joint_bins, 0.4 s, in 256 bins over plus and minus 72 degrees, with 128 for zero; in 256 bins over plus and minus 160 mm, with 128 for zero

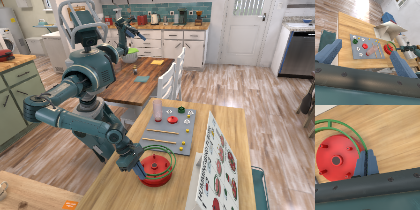R joints 30 100 -49 98 -97 46 30, 414 -593 83, 43 -17 -89, -37 -93 0, 4. L joints 26 77 44 137 -64 79 43, 293 244 439, 71 -59 -38, -49 -80 34, 110. Torso joints 406. Base. Camera 542 -1076 718, -9 84 -53, 100 8 -4

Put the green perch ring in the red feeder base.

127 126 127 127 126 126 130 1 128 128 128 128 128 128 128 255 128 128 128 128
